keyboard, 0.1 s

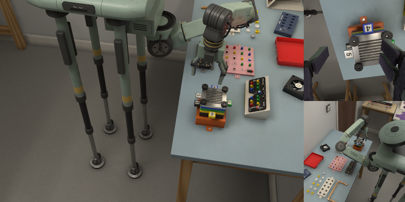R 195 841 827, 0 100 0, 94 0 -33, 88. Base. Camera 1025, 0 77 64, 100 0 0

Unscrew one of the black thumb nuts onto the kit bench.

> a1 f6 e1 x35
